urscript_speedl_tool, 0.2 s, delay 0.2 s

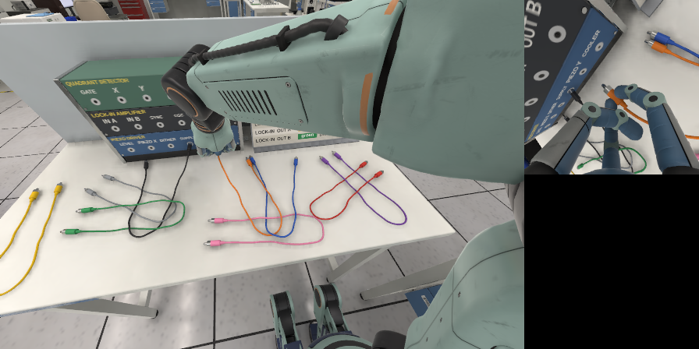R -127 320 383, -15 86 48, 27 51 -82, 19, tips 0 28 101, 11 6 146, -10 5 145. Base. Head -9 49. Camera 1276, 0 75 66, 100 0 0

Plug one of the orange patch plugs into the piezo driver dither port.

speedl(in_tool([-0.258, -0.008, 0.034, 0.03, 0.13, 0.22]), a=5)
rq_move(248)
set_thumb([0.000, 0.000, 0.000])
set_index([0.000, 0.000, 0.000])
set_middle([0.000, 0.000, 0.000])
set_base([0.000, 0.000, 0.00])
set_head([0.00, 0.00])
